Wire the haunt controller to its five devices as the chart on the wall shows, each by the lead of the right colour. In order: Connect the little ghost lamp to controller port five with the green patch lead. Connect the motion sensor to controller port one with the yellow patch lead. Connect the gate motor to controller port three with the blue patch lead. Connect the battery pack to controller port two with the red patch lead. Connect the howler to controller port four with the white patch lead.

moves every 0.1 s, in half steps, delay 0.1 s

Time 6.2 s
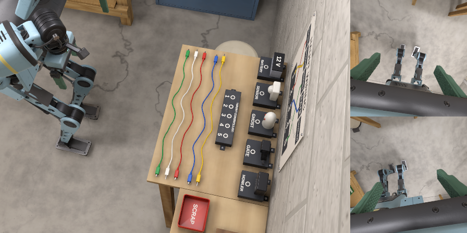C564 R414772422501600500479500402110e349735385 L437789507499600500479500402110e448755581

hold
B502498500
B509494499
B518488499
B526481498
B533476498
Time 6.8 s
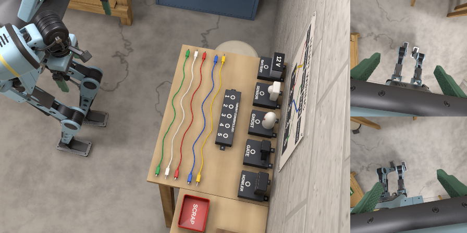C564 R418772418501600500479500402110e352735382 L441789503500600500479500402110e451755577

B540472497
B544469497
B546466496
B548465496
B548466497
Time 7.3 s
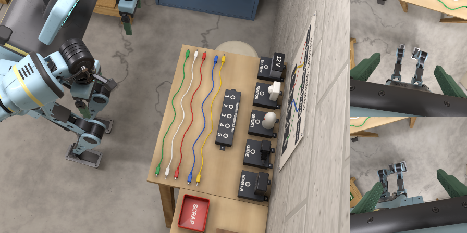C564 R439772392501600500477500403110e373735356 L463789477499600500477500403110e475755550

B545468497
B542470497
B537473497
B531478498
B524483498
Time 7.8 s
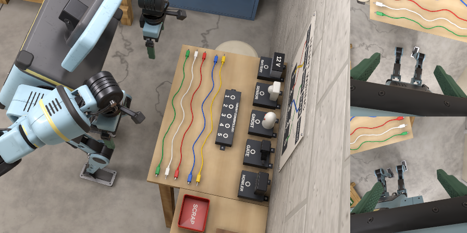C564 R455772372500600501476501403110e387735339 L480789456499600500476500403110e491755532

B515489499
B506495499
hold
hold
hold
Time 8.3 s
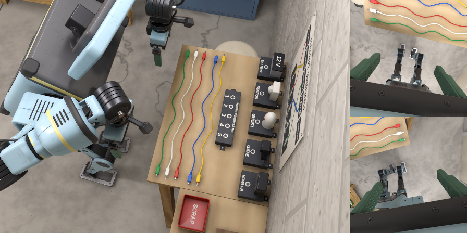C564 R459772368501600500476500403110e392735332 L484789452499600500476500403110e497755525

hold
hold
hold
hold
hold
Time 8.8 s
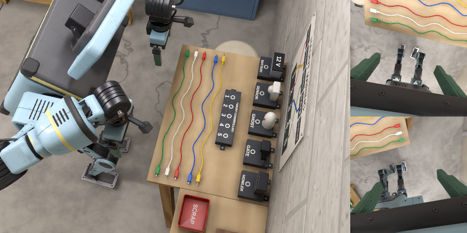C564 R459772367501600500476500403110e392735332 L484789451499600500476500403110e497755525

R500500497
R499500493
R497500486501502499500
R494502480503502497500e482508493
R493502473503502497500e474510492
R490502468503504494500e474516486
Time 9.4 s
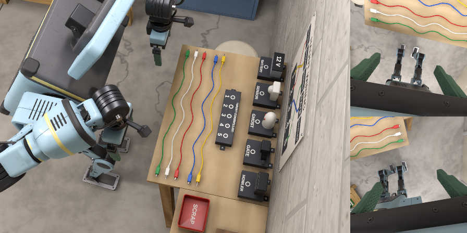C564 R458772364502600501475502403110e390736331 L484789451499600500476500403110e497755525

R488504463503504494500e472520483
R487508459504504496500e470524482
R485512458507504496500e469528480
R484514453507502496500e466532481
R483518452506502494500e466538478
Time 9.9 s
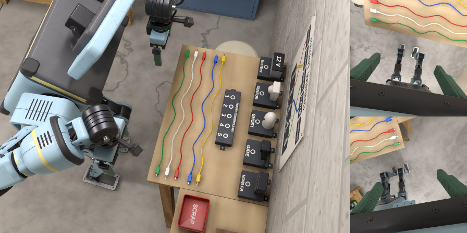C564 R455774353507600507472508404110e380744325 L484789451499600500476500403110e497755525

R483522452508500494500e466544475
R483528452508500494500e469548475
R483534455510498496500e471552475
R485540461511494494500e476556473
R490546465511492494500e481560473
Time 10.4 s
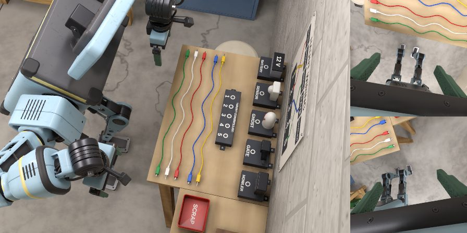C564 R450782340513598516473519405110e372759317 L484789451499600500476500403110e497755525

R493550470511490494500e488562475
R498552476511488497500e496564473
R504556484511484497500e504566473
R508558494510480496500e511568474
R516558504508478494500e520566477
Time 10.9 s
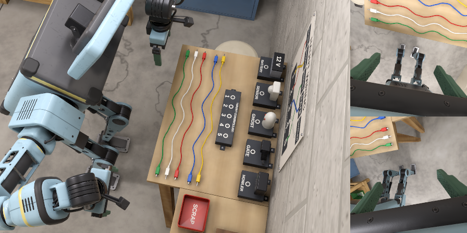C564 R449795333515595527484530406110e370774311 L484789451499600500476500403110e497755525

R521558510508476494500e530564479
R526556520507472496500e541564478
R529554528504468496500e546554481
R533552535503466497500
R536544541501464496500
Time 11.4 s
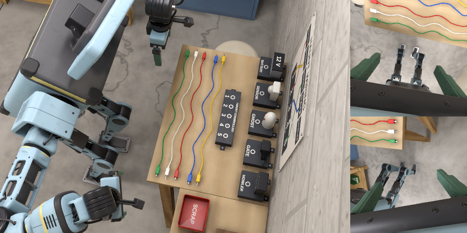C564 R455811337511592538510537407110e379791306 L484789451499600500476500403110e497755525

R534540545499462496500e564532492 Le500500500
R534536548494460494500e565520494
R536534552491456494500e574512496
R533530552490458496500e575508501
R529524548489460494500e567496504
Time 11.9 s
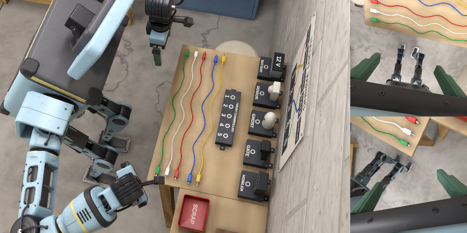C564 R465822349500593537545533417110e398799303 L484789451500600500476500403110e497755525

R524520546486460494500e568488508
R522518541484462496500e564486509
R520516537483464497500e561476512
R517512531480466497500e557470514
R516510527480468497500e552468515
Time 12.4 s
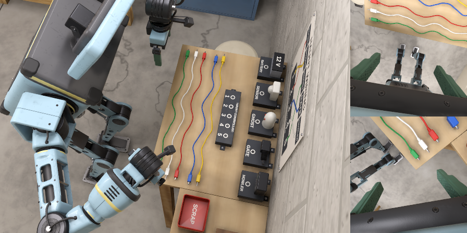C564 R472828361492597522574520435110e416796305 L484789451499600500476500403110e497755525

R513510521480468497500e550468518
R511506517479470499500e543464519 Le499496499
R510506513479474499500e536460518
R507504507480476497500e533466521
R509500503480480497500e526468517
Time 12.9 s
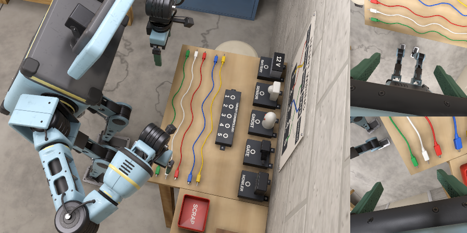C564 R476830367491600497591507459110e431784311 L484789451499600500476500403110e497755525

R507500501482482499500e524462521
R506502500483484500500
R506500497486486500500e516474515
R504498496487488502500
R503498497489490500500e509476511
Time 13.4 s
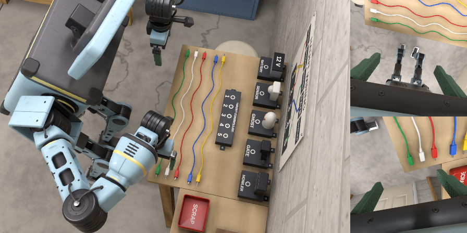C564 R477831367493598481596502472110e435778315 L484789451499600500476500403110e497755525

R503500497492494500500
R503498497494496500500
hold
hold
R500502503497500500460 L504510510503508503460
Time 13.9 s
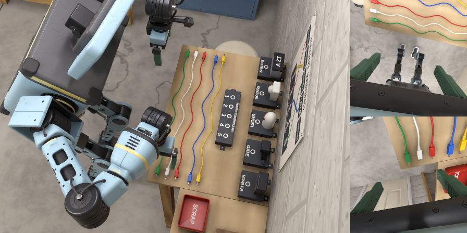C564 R478830366494596474597500477110e437774317 L484789451499600500476500403110e497755525

R500504506494500500460 L510522518507518504460
R501508507493500501460e513490510 L517534528510526507460
R503508508493500501460 L519540535514530508460
R502508510493500501460 L520542539514532508460
R502510510490500502460 L522542538514534508460e507524515
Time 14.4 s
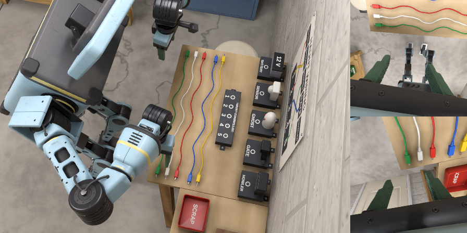C564 R478832367493595470597500478060e440773320 L487796457495600508459505409066e500761527

R502510510490500502473 L520542537514534508468e500510514
R503508508493500501500 L519540535514534508500e499504513
R501508507493500501500 L520540534514534508500e499504510
R501508507492500503500 L520542534514534508500e497500509
R501510507490500502500 L519542532514534508500e499500504
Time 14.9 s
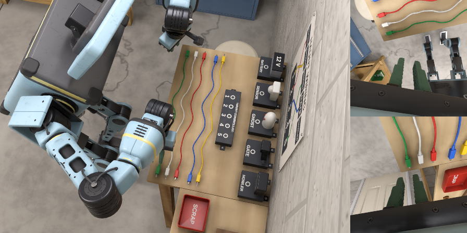C564 R479834370491592461597500478018e448772325 L494808468492597525429512431020e500765531

R501508507492500500500 L517540531514534508500e503508500
R501508507493498501500e517492520 L517540528514534508500e501504499
R501508507492500503500e517486522 L516540527514534508500e500498497
R500508506490500502500e517484525 L514540525514534508500e499492493
R500510506492500503500e514486522 L514540522514534508500e503498491
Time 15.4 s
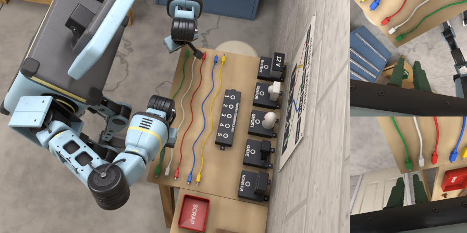C564 R479836372490588454597500478018e452770330 L498819475494592538411513456020e501765531

R501508504493500501500 L514540520514534508500e506504486
R503508503492500500500 L513542518514534508500e504498484
R501508501490500502500 L510540515514534508500e505500483
R499508501492500503500 L509538514514534508500e510512484
R500510503493500501500 L509540511514534508500e510512482
